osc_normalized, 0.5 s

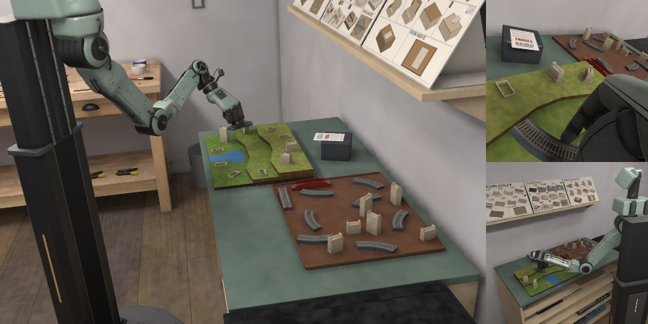R 344 568 122, 17 21 -96, 83 -56 2, 13, tips 20 33 148, 21 77 150, 8 54 76, -14 52 67. Base. Camera 983 -1353 876, -28 86 -42, 96 28 -6

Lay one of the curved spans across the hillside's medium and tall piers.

[-0.288, 0.468, -0.033, 0.010, -0.001, -0.149, 1.00, 0.000, 0.000, 0.000, 0.000, 0.000, 0.000, 0.000, 0.000, 0.000, 0.000, 0.000, 0.000, 0.000, 0.000, 0.000]
